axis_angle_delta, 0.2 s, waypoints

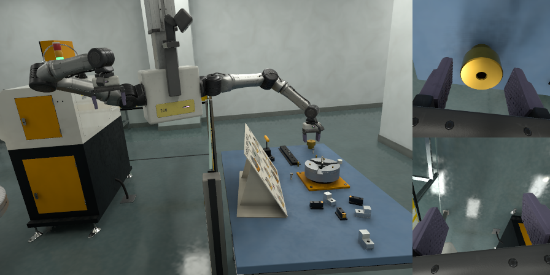R 365 -325 463, 0 0 -100, 0 -100 0, 94. L 217 784 59, 0 0 -100, -36 -93 0, 67. Base. Camera 1503 -335 628, -90 31 -30, 35 93 -9

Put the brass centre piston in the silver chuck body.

right position: 0.0 0.0 0.0
left position: 0.1 0.0 -0.8; rotation: 0.13 0.97 -0.23 0.1
base: 0.0 0.0 0.0
